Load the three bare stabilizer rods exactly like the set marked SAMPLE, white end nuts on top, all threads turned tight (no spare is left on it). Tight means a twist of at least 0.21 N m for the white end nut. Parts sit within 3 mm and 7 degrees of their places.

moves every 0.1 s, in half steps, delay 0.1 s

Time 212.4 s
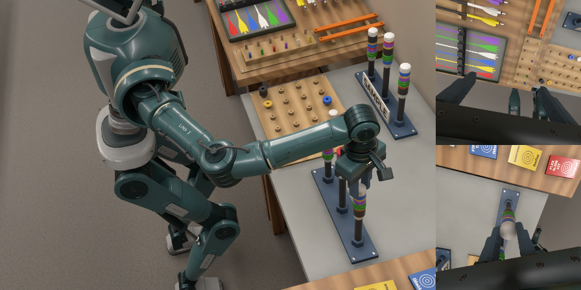C545 R538760454500600500416500446027e465723453 L504719670500600500521500402110e431682681

R501500496500606500500
R501500494500606500500e500494500
R501500494500606500500
R499500494500608500500
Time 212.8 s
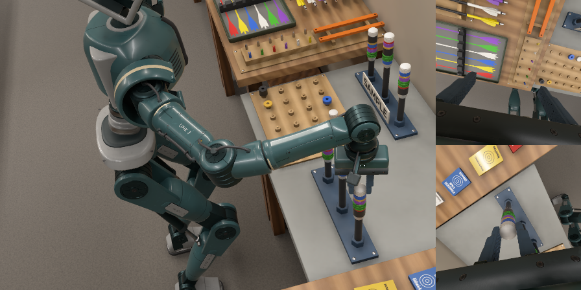C545 R539760455500600500402500521027e466723453 L504719670500600500521500402110e431682681

R499500494500606500500
R499500496500606500500
R499500496500600502500
R499500496500564502500
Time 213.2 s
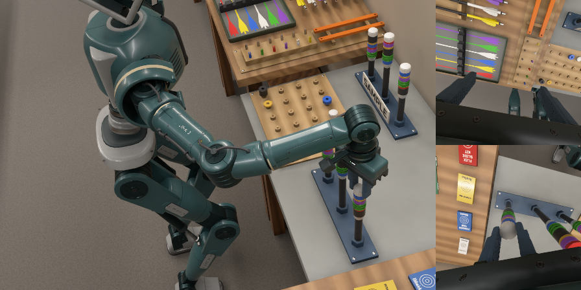C545 R539760454500600500446500584027e465723453 L504719670500600500521500402110e431682681

hold
hold
hold
R500500500500500500500
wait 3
R500500498500492500510
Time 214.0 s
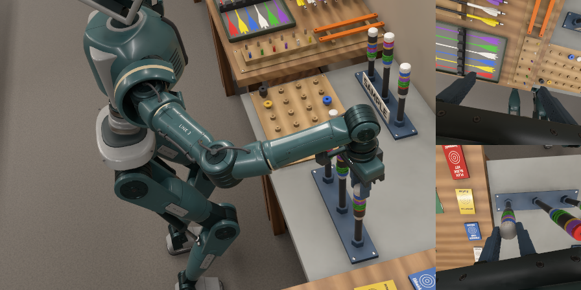C545 R539760454500600500462500593027e466723453 L504719670500600500521500402110e431682681

R499500496500476500500
R499500496500444500500
R500500498500412500500
R500500500500398500500
